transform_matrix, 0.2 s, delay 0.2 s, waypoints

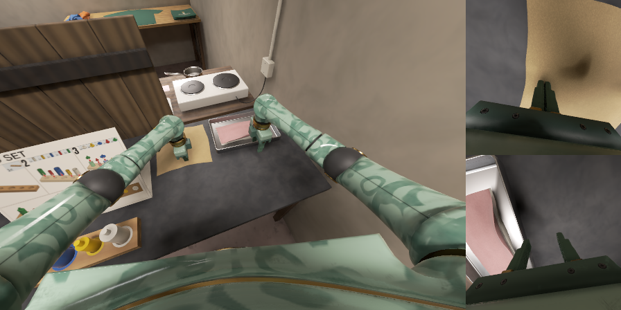R 544 -159 83, 1 1 -100, -98 -21 -1, 52. L 551 174 13, -1 0 -100, 98 18 -1, 2. Base. Head -6 55. Camera 122 -7 627, 57 -6 -82, -10 -99 0
right matrix: 0.206 -0.978 0.005 0.544 -0.978 -0.206 0.006 -0.159 -0.005 -0.006 -1.000 0.083; gripper: 0.052
left matrix: -0.177 0.984 -0.005 0.551 0.984 0.177 -0.001 0.174 0.000 -0.006 -1.000 0.013; gripper: 0.002
base: 0.000 0.000 0.000
head: -0.101 0.964

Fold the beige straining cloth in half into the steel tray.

right matrix: 0.206 -0.978 0.004 0.544 -0.978 -0.206 0.006 -0.159 -0.005 -0.006 -1.000 0.083
left matrix: -0.178 0.984 -0.006 0.541 0.984 0.178 -0.003 0.172 -0.002 -0.007 -1.000 0.011; gripper: 0.006
